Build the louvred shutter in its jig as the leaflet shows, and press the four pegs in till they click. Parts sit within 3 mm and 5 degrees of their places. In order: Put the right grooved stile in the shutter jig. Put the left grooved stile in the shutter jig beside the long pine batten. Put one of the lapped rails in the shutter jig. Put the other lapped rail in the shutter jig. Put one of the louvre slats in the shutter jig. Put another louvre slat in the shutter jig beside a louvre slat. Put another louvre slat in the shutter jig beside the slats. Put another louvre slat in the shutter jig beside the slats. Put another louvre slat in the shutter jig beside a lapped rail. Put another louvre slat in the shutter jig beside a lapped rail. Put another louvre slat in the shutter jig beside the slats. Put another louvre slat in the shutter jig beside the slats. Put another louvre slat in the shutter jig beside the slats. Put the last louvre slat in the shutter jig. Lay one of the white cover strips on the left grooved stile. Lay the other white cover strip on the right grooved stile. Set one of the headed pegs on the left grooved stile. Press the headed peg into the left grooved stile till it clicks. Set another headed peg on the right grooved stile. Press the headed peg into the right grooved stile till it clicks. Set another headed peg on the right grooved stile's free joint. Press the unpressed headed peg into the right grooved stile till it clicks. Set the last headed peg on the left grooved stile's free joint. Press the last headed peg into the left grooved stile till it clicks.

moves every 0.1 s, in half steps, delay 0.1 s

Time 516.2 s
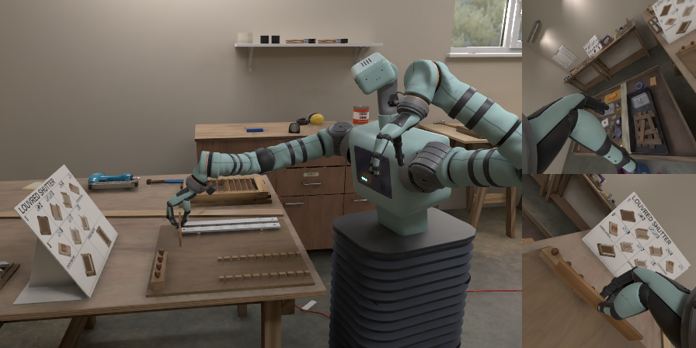C516 R439629561500600501401500486001t513532604i520546605m505547605e501598629 L566562477500600501577499564080t513510603i518411604m503410605e639557466

B488443465
B487440464
B487439464
B488442465
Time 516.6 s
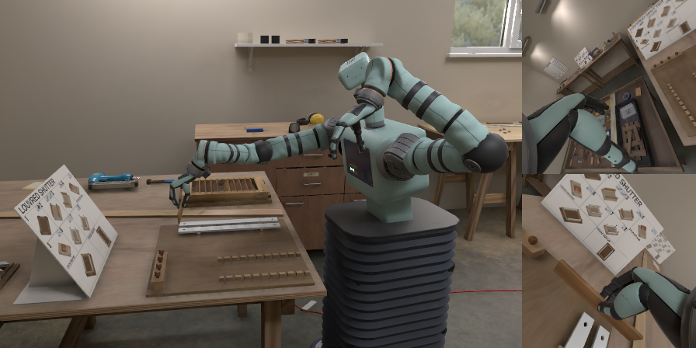C516 R432629606500600500400500497001t513532604i520546605m505547605e502598665 L550561510500600500583500556080t513510603i518411604m503410605e623558490

B489447468
B490454472
Ri498493498m500495498 B492463477
B495475485
